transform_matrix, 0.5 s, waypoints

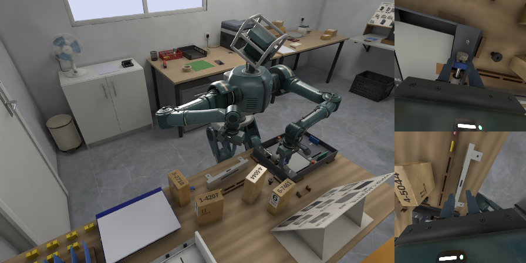R 291 -318 976, 0 0 -100, -84 -54 0, 27. L 401 -46 858, -1 0 -100, 2 -100 0, 35. Base. Camera 879 -807 1673, -70 38 -61, 49 87 -2
right matrix: 0.540 -0.841 -0.005 0.291 -0.841 -0.540 0.000 -0.318 -0.003 0.004 -1.000 0.976; gripper: 0.027
left matrix: 1.000 0.018 -0.011 0.401 0.018 -1.000 0.003 -0.046 -0.011 -0.003 -1.000 0.858; gripper: 0.035
base: 0.000 0.000 0.000

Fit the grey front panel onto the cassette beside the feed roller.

right matrix: 0.102 -0.995 -0.008 0.281 -0.995 -0.102 0.003 -0.337 -0.003 0.007 -1.000 0.888; gripper: 0.030
left matrix: 0.991 0.136 -0.010 0.388 0.136 -0.991 0.001 0.006 -0.010 -0.002 -1.000 0.914
